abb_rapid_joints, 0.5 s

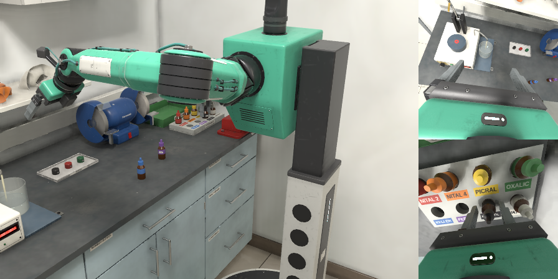R joints 54 52 -64 63 73 -77 8, 647 -524 56, 0 0 -100, 0 -100 0, 50. L joints 50 115 -49 123 93 -40 19, 473 555 427, 71 -1 -71, 0 -100 1, 110. Torso joints 735. Base. Camera -520 1298 832, 49 -78 -39, -85 -53 1
T_ROB_R: MoveAbsJ [54.5,52.5,-64.5,63.4,73.0,-77.3,7.7], vmax, fine, tool0;
T_ROB_R: g_MoveTo 49.9;
T_ROB_L: MoveAbsJ [49.7,115.5,-49.0,122.7,92.8,-40.2,18.9], vmax, fine, tool0;
T_ROB_L: g_MoveTo 110.0;
Set_torso [734.7];
Set_base [0.0,0.0,0.0];

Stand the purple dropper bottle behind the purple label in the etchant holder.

T_ROB_R: MoveAbsJ [56.6,54.6,-63.2,67.3,73.4,-81.5,9.1], vmax, fine, tool0;
